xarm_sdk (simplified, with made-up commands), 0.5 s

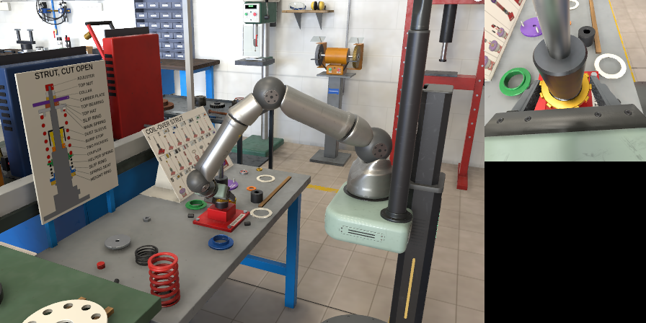R 549 97 814, 8 -80 -59, -100 -10 1, 81. Base. Camera -172 1387 1483, 42 -84 -34, -90 -44 -1
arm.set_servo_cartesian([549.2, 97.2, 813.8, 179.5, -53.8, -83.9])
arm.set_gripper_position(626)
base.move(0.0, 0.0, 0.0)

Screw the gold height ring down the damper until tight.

arm.set_servo_cartesian([549.9, 97.3, 812.8, 179.9, -54.0, -121.6])
arm.set_gripper_position(548)
base.move(0.0, 0.2, 0.0)
